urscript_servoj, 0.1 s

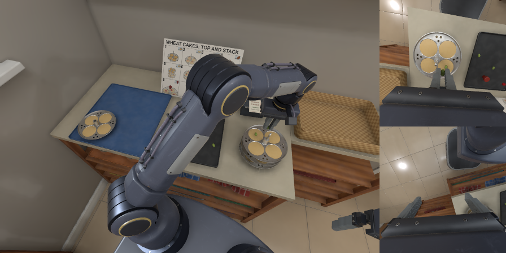R joints 8 -20 -3 126 -22 71 -4, 243 -315 266, 0 0 -100, 0 100 0, 110. L joints -40 56 -16 65 -5 70 47, 525 -58 198, 0 1 -100, -26 97 0, 10. Torso joints 515. Base. Head 27 54. Camera 37 32 739, 52 27 -81, 45 -89 0
servoj([0.1358, -0.3433, -0.0452, 2.2007, -0.3809, 1.2433, -0.0621]) # right
rq_move(0) # right
servoj([-0.6993, 0.9721, -0.2724, 1.1405, -0.0892, 1.2239, 0.8232]) # left
rq_move(232) # left
set_torso([0.515])
set_base([0.000, 0.000, 0.0000])
set_head([0.4713, 0.9423])

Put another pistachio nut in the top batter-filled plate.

servoj([-0.7677, 1.0444, -0.2604, 1.1094, -0.0703, 1.2070, 0.9183]) # left
rq_move(237) # left
